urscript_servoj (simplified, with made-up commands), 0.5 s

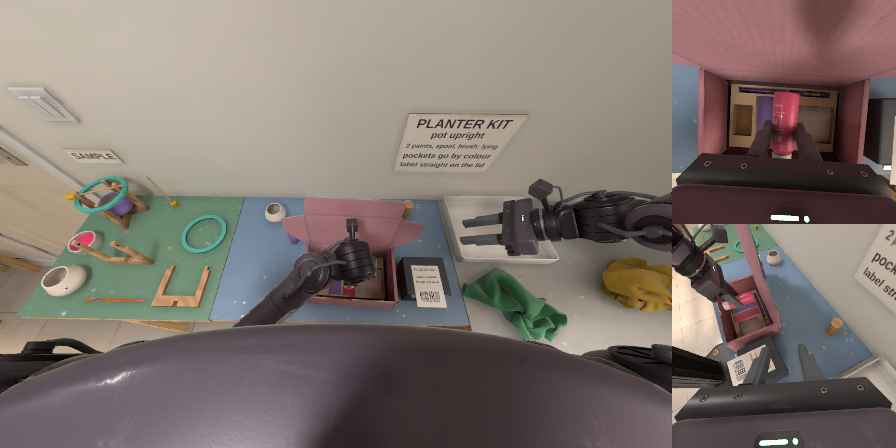R joints 23 112 -50 123 -22 34 56, 384 -313 227, 28 65 -71, 92 -40 0, 40. L joints 3 8 -49 116 -27 -102 71, 341 -40 101, 29 -2 -96, -9 -100 -1, 33. Torso joints 769. Base. Head 0 58. Camera 122 -4 685, 53 0 -85, 0 -100 0
right: servoj([0.4059, 1.9607, -0.8779, 2.1401, -0.3865, 0.6008, 0.9817])
right: rq_move(163)
left: servoj([0.0486, 0.1353, -0.8623, 2.0320, -0.4713, -1.7740, 1.2418])
left: rq_move(178)
set_torso([0.769])
set_base([0.000, 0.000, 0.0000])
set_head([0.0008, 1.0140])

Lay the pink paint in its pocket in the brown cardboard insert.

left: servoj([0.0622, 0.1497, -0.8868, 2.0020, -0.4609, -1.7362, 1.2828])
left: rq_move(187)
set_base([0.000, 0.000, -0.0001])
